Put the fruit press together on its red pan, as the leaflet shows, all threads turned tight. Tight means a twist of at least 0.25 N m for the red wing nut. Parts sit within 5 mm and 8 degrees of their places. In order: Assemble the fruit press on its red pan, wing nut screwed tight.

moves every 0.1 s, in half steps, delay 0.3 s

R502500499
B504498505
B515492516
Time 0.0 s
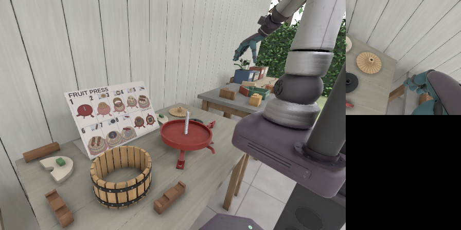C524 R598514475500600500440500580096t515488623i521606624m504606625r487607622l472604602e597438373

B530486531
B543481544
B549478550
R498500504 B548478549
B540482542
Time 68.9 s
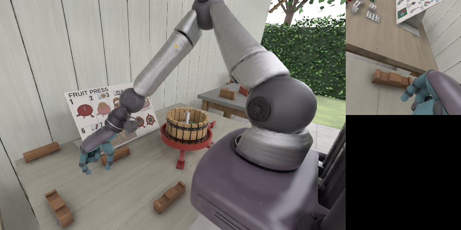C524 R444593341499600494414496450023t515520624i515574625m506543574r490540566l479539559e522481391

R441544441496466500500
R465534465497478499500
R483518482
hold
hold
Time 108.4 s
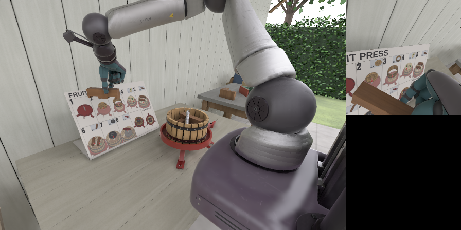C524 R447545402484599504513498599011t515529624i515565625m507544563r490542556l478541551e538463382

R647520511500532500500
R647520511500532500500
R647520511499532498500
R647520511499532498500
R647520511499530498500e570474444
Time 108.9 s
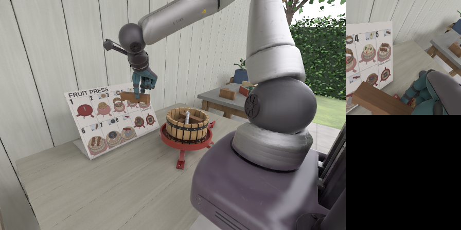C524 R476549405485599507534498594011t515529624i515565625m507544563r490542556l478541551e555455375

R644522510500530500500e565478444
R637532510500530500500
R623540508500528500500
R591546505499524498500
R558544502499518498500
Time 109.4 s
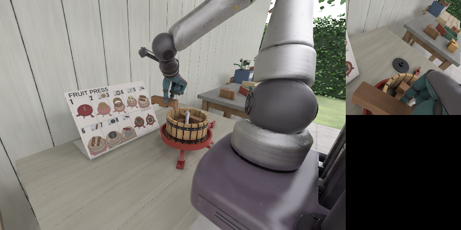C524 R505554407488599510554498584011t515529624i515565625m507544563r490542556l478541551e569450364

R528532501
hold
R504506500
hold
hold
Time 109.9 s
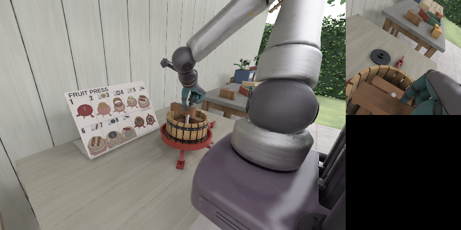C524 R520562409489599511565498576011t515529624i515565625m507544563r490542556l478541551e572451365

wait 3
R499500498
hold
R499500498
hold
hold
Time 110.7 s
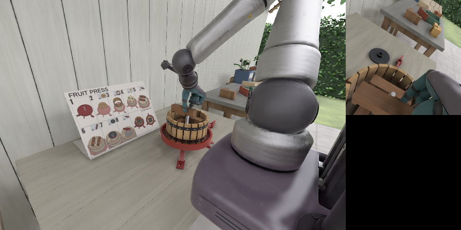C524 R520562409490599511565498576011t515529624i515565625m507544563r490542556l478541551e571451366

R502512495505500504500
R505526493508500507500
R505548493510500506500
R503564494
R503566496504500503500e483548573
R501558497e487546564
